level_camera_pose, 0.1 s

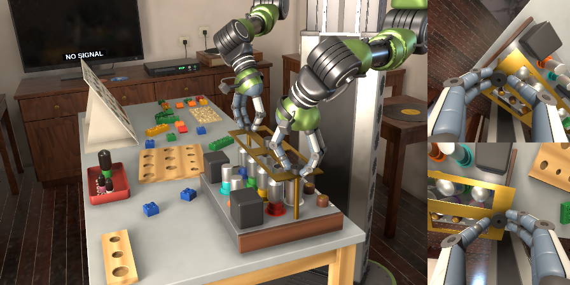R 74 391 1080, -1 100 1, -54 -2 84, 26, tips 0 -23 145, 12 20 146, -12 21 147. L 154 391 803, 1 100 0, -83 1 56, 24, tips 0 22 144, 12 -19 146, -12 -19 145. Base. Camera 570, -2 38 93, 100 6 0
R519598520499600501446498584026t500500500i500500500m500500500 L539598451501600500417501556024t500500500i500500500m500500500 B500500500

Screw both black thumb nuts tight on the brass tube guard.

R519598520499600500406499534021t500503501i500496500m500495500 L538598451500600500400500495021t500498501i500504500m500502501
